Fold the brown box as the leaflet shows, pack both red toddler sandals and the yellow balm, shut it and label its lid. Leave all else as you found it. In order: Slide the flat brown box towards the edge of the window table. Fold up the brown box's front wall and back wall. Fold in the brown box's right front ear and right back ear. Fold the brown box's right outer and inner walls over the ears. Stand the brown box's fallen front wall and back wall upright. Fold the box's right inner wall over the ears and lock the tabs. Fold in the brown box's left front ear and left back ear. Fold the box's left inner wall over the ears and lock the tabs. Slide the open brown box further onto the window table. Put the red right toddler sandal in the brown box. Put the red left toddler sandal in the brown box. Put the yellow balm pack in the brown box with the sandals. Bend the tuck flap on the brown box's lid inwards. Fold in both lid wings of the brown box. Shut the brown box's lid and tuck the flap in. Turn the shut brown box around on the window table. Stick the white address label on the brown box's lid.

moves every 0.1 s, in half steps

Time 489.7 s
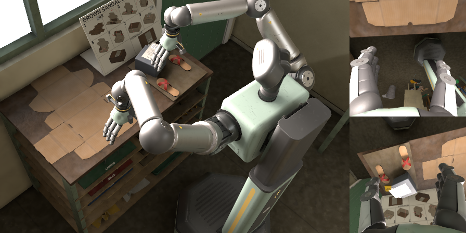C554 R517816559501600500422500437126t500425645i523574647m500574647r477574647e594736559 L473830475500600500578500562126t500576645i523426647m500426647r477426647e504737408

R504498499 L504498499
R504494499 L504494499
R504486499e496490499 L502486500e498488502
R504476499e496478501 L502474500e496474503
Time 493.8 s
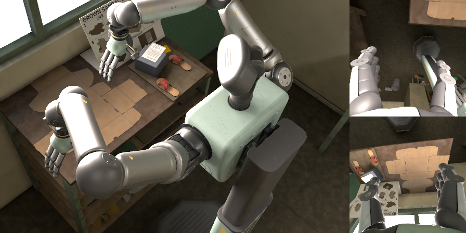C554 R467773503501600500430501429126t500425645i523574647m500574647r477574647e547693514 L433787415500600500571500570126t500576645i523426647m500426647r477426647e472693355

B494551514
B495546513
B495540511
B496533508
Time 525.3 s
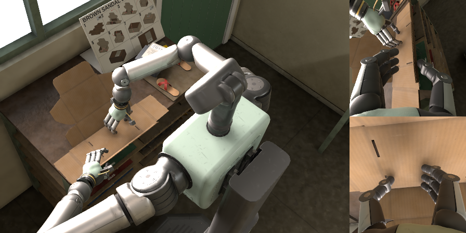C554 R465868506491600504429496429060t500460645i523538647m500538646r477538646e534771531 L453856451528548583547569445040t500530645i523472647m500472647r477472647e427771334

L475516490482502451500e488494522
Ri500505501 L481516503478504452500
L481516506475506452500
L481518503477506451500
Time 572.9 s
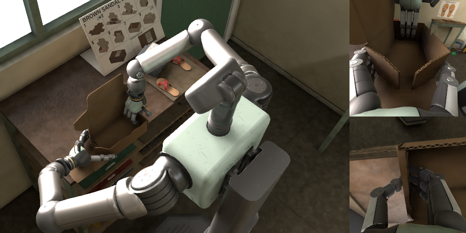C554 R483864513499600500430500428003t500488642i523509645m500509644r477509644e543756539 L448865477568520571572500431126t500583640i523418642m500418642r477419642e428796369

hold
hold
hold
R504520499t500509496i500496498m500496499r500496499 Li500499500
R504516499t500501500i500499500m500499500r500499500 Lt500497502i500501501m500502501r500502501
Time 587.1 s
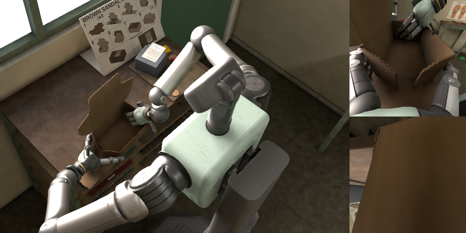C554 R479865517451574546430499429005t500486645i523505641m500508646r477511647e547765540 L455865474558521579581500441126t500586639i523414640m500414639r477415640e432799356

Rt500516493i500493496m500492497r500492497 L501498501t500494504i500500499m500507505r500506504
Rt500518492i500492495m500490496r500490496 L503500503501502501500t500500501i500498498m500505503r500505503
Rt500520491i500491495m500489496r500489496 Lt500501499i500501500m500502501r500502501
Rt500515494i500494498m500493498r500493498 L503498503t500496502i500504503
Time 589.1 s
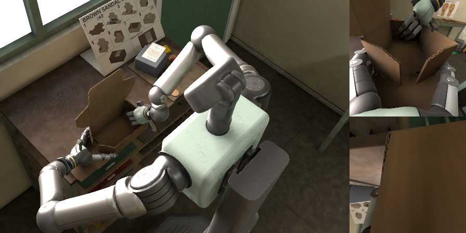C554 R480865517452575546430499429005t500484645i523505641m500507646r477508647e547765540 L450865478568521570572500430126t500582641i523419642m500420643r477422644e428796369

R502498496 L503502503t500488505
R501498499t500500499i500501500m500501500r500501500 L504504502t500490504m500504501
Rt500501499i500501500m500502500r500502500 Lt500493503i500502501m500503501r500504502
R504498499499500499500t500500499i500503500m500503500r500504500 L504502502t500496502i500500499m500502501r500504502
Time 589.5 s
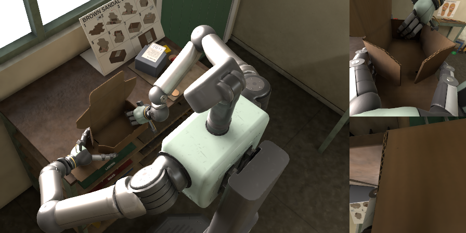C554 R479865517452575546430498429010t500480646i523507641m500508646r477508647e547765540 L449866478568521570572501430126t500580642i523419643m500420643r477421644e428797370

R506494495488500487500t500496499i500511502m500509500r500509500 Lt500497502m500501500
R505488490476500473500i500516504m500511500r500510500
R505482490469500466500i500518505e498466507 Li500503502
R506482489466500466500t500499498i500513504r500505500e494460503
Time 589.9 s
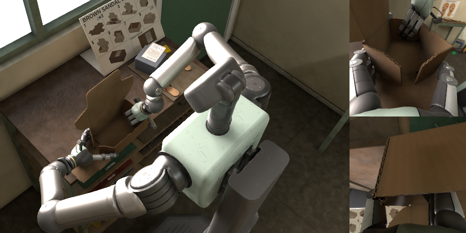C554 R481863515466588533430500429026t500475646i523521645m500518646r477518646e548761541 L450866478568521570572500430126t500581642i523419642m500421643r477423644e429797370

R506484489466500466500i500504502m500503500e493470501 Lt500497502m500500501r500502501
R506482489465500464500t500501499i500497500 Lt500498501m500499500r500501500
R506482489466500463500t500499500i500495500 Lt500498501i500502501m500501501r500499500
R505486490469500466500i500494500 Lt500499500
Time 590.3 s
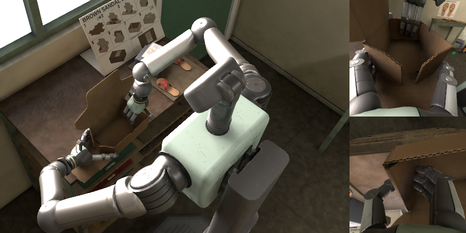C554 R483861513488598512430500429031t500473645i523525646m500521646r477520647e546756540 L450866478568521570572500430126t500581642i523419643m500420643r477423644e429797370

R503490494480500481500i500492500
R506492500492500494500i500495500 Lt500499500i500501500
R508494503t500501500i500495500 Lt500499500m500501500
R508496503i500495500 Lr500499499
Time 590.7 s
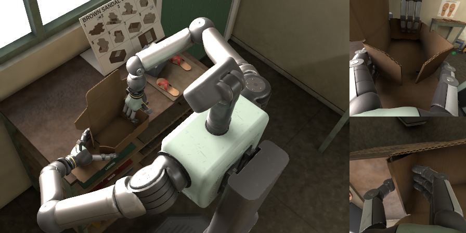C554 R484859513500600500430500429033t500471645i523518646m500521646r477521647e545755540 L450866478568521570572500430126t500582641i523419642m500421644r477422644e429797370

R506498503
Ri500495500 Lt500496503i500502502m500501501r500501501
Rt500508498i500498499m500498500r500497499 Lt500494503i500503502m500502501r500502501
R503500500t500517495i500496498m500493498r500492498 L503498500500500500500
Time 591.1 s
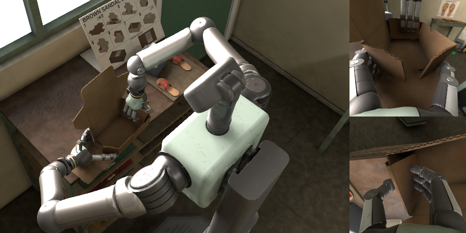C554 R484859513500600500430500429033t500470645i523514647m500521646r477520646e545755540 L449866478568521570572500430126t500582641i523419643m500422644r477422644e429797370

Rt500526491i500492496m500489497r500488496 Lt500494503i500505502m500503501r500503501
Rt500525490i500491496m500490496r500489496 L504498502500500500500i500504502
Rt500523491i500490497m500492498r500487496 Lt500497501i500503501m500500501r500501500
R501500499r500487496 Lt500497502i500502501m500500501r500501501
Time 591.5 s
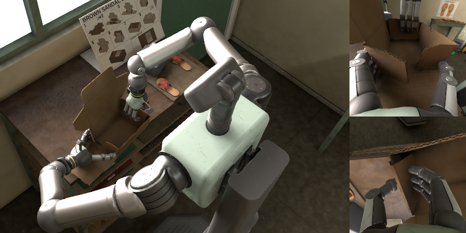C554 R484858514500600500430500428019t500477644i523510644m500514644r477517645e545755540 L450866478569521570571500430126t500579642i523422644m500424645r477425645e428797371

Ri500492498 Lt500497502i500503502m500501501r500501501
R503504497
Lt500498501i500502501
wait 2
L502496493t500500499i500499500m500498499r500497499
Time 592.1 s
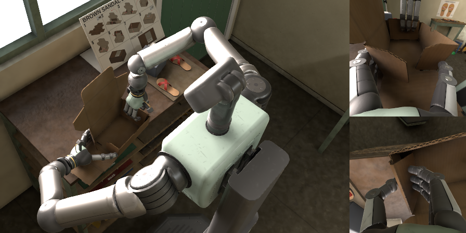C554 R484858514500600500430500428018t500477644i523509645m500513644r477517645e546755540 L449866478569521570571500430126t500580643i523422645m500425646r477425646e428797371

R503504497 L498494486t500508495i500491495m500489494r500489494
L497494481t500517488i500483489m500481488r500481488
L498494483t500519487i500486491m500481488r500480487
L502496490500494500500t500514489i500487491m500486490
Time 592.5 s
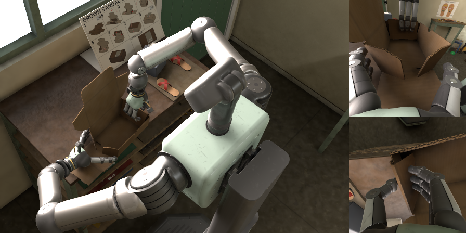C554 R484858514499600500430500428018t500478644i523510645m500513644r477516645e546755540 L449865475568521570572500430126t500591635i523409637m500410637r477410637e428796367

L506496497500490500500
L510496499500488500500
Rm500494498 L511496498500488500500r500499499e505502476
L511498498500488500500
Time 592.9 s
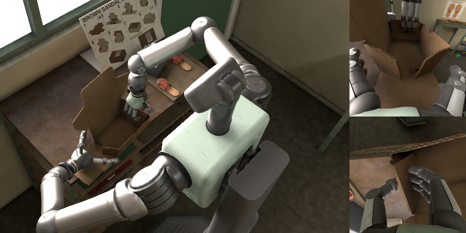C554 R484858514499600500430500428018t500478644i523510645m500513644r477516645e546755540 L450865474562521575577500436126t500598629i523403632m500403632r477403632e429797361

L511498501500488500500
L512498508
L515498516
L517500522
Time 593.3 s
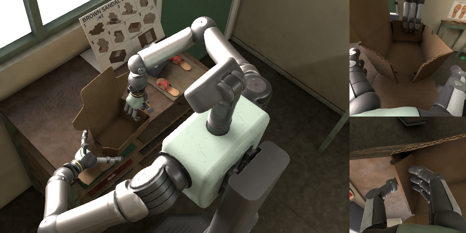C554 R484858514499600500430500428018t500478644i523510645m500513644r477516645e546755540 L452864475558521579580500441126t500598629i523402632m500403632r477403632e431798359

L516500521
L511498512
hold
hold
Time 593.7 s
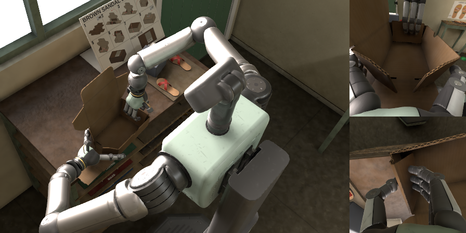C554 R484858514499600500430499428018t500478644i523510645m500513644r477516645e546755540 L454865479558521579580500441126t500598629i523401631m500403632r477403632e431799361

R501498499500500500500
Li500501501
Rt500520492m500493497 Li500502501
hold
R504506499t500516494m500494498r500492498 Lt500499501i500500499m500501501
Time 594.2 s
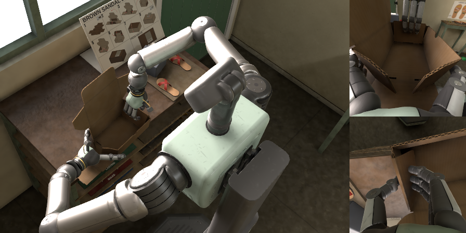C554 R484857514499600500430499428016t500479643i523510645m500512644r477515645e546754540 L454865479558521579580500441126t500598629i523403632m500403632r477403632e431799361

R506508497501496499500t500507498i500497499m500498499r500497499 Lt500495504m500505503r500505502
R507508499501492499500t500499500i500501500m500501500r500501500 L503500500t500492507i500498499m500509506r500508505
R507508499500490497500 Lt500489508m500511507r500511507
R507504499500490497500m500501500r500501500 L501500499t500488509m500511507r500511508
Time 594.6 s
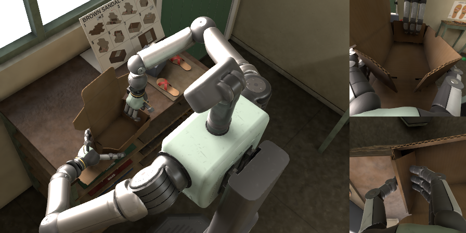C554 R485858513500600500435500424021t500476644i523513646m500514644r477516645e546755540 L454865479558521579580500441126t500591635i523401631m500412638r477411637e431800361

R506500500500488500500t500501499i500499499 Lt500488508m500506504r500511507
R503498500501488501500t500501499i500500499m500501500r500501500 L500498500t500502499m500500499r500505504
R503498497500492500500 Lt500499500m500501501r500501500
Rt500503499i500499499 L501498499t500495503i500503502m500506503r500502501
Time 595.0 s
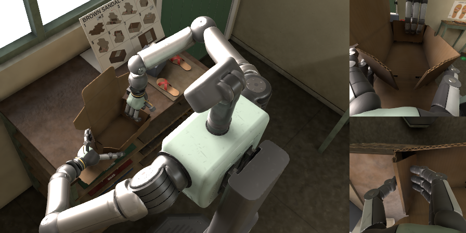C554 R485858513500600500440500420024t500474644i523514646m500515644r477517645e546754540 L454865479558521579580500440126t500589637i523401631m500413638r477417641e431799361

R501498499 Lt500486507i500506504m500509505r500505502
Rt500504499i500498500 Lt500483508i500507505m500511505r500507503
Ri500498500
Ri500497500 L501498499i500504503m500509505r500507503
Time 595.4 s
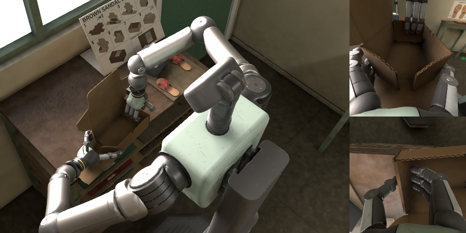C554 R485858513500600500440500420023t500474644i523514646m500515644r477517645e546754540 L454865479558521579580500441126t500578642i523408636m500420642r477421643e431799361

Rt500505499 Lt500493503r500507503
Rt500505500i500507500m500507502r500505501 Li500502501r500509504
R497500503i500509500 Lt500492504i500504502m500507504r500510505
R491502508t500505501i500510501 Li500505502m500508503r500511505
